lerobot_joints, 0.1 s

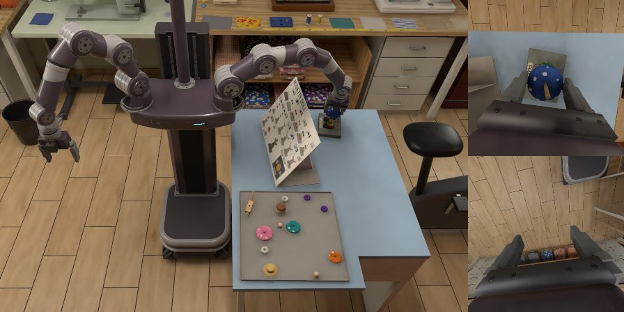R joints 43 14 25 103 0 38 -43, 322 -431 249, 0 0 -100, 0 100 0, 94. L joints 100 57 17 65 -30 38 -87, -104 693 110, -33 6 -94, 18 98 0, 70. Torso joints 803. Base. Camera 1305 183 1374, -66 2 -75, 1 100 1
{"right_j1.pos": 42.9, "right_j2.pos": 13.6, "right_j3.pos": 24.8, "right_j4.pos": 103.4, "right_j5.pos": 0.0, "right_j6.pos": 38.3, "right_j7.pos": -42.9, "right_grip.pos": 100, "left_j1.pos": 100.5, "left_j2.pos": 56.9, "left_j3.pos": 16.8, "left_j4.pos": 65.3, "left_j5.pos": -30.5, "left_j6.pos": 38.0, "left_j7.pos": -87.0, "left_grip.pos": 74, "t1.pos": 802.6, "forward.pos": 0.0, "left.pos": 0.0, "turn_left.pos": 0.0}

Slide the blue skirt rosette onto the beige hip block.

{"right_j1.pos": 42.9, "right_j2.pos": 13.6, "right_j3.pos": 24.8, "right_j4.pos": 103.4, "right_j5.pos": 0.0, "right_j6.pos": 38.3, "right_j7.pos": -42.9, "right_grip.pos": 100, "left_j1.pos": 100.4, "left_j2.pos": 57.3, "left_j3.pos": 17.1, "left_j4.pos": 65.1, "left_j5.pos": -30.9, "left_j6.pos": 37.4, "left_j7.pos": -86.4, "left_grip.pos": 68, "t1.pos": 802.6, "forward.pos": 0.2, "left.pos": 0.0, "turn_left.pos": 0.0}
